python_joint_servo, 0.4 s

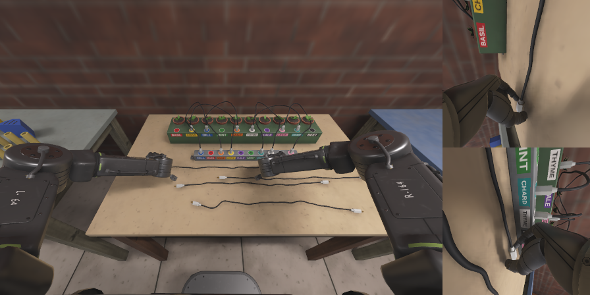R joints 84 29 -130 87 30 -77 76, 566 -287 811, -1 -71 -70, 100 -2 0, 15, tips 13 20 104, 13 59 105, 5 37 62, -8 34 55, -18 33 50. L joints 80 39 -123 89 22 -75 69, 564 335 812, 0 71 -70, -100 0 0, 14, tips 13 -21 104, 13 -59 105, 5 -37 62, -8 -34 55, -18 -33 50. Torso joints 738. Base. Camera 134 1 1408, 68 0 -73, 1 -100 0
right.servo_j([1.460, 0.512, -2.276, 1.525, 0.531, -1.352, 1.320])
right.gripper.move(0.015)
right.move_thumb(0.013, 0.020, 0.104)
right.move_index(0.013, 0.059, 0.105)
right.move_middle(0.005, 0.037, 0.062)
right.move_ring(-0.008, 0.034, 0.055)
right.move_little(-0.018, 0.033, 0.050)
left.servo_j([1.390, 0.686, -2.154, 1.559, 0.388, -1.313, 1.209])
left.gripper.move(0.014)
left.move_thumb(0.013, -0.021, 0.104)
left.move_index(0.013, -0.059, 0.105)
left.move_middle(0.005, -0.037, 0.062)
left.move_ring(-0.008, -0.034, 0.055)
left.move_little(-0.018, -0.033, 0.050)
torso.move(0.738)
base.move(0.000, 0.000, 0.000)

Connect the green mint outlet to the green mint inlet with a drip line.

right.servo_j([1.456, 0.509, -2.275, 1.519, 0.530, -1.349, 1.321])
right.gripper.move(0.009)
right.move_thumb(0.013, 0.024, 0.104)
right.move_index(0.013, 0.054, 0.105)
right.move_middle(0.005, 0.037, 0.063)
right.move_little(-0.018, 0.033, 0.049)
left.servo_j([1.383, 0.682, -2.154, 1.551, 0.386, -1.309, 1.212])
left.gripper.move(0.008)
left.move_thumb(0.013, -0.025, 0.104)
left.move_index(0.013, -0.055, 0.105)
left.move_little(-0.017, -0.033, 0.050)
